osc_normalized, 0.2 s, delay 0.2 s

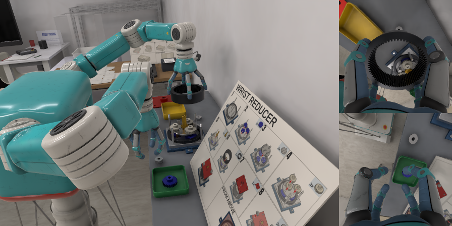R 340 -208 112, -1 1 -100, 86 -51 -1, 44, tips 0 -29 123, 29 0 123, 0 29 123, -28 0 123. L 509 107 155, 0 -1 -100, 100 -1 0, 126, tips 0 74 122, 68 0 124, 0 -66 124, -71 0 123. Base. Camera 363 -820 510, 7 90 -43, 99 -11 -8

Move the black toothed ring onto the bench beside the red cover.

[0.000, 0.000, 0.000, 0.000, 0.000, 0.000, 0.30, 0.000, 0.000, 0.000, 0.000, 0.000, 0.000, 0.000, 0.000, 0.000, 0.000, 0.000, 0.000, 0.079, 0.258, -0.070, 0.000, 0.000, 0.000, -0.77, 0.000, 0.000, 0.000, 0.000, 0.000, 0.000, 0.000, 0.000, 0.000, 0.000, 0.000, 0.000, 0.000, 0.000, 0.000]
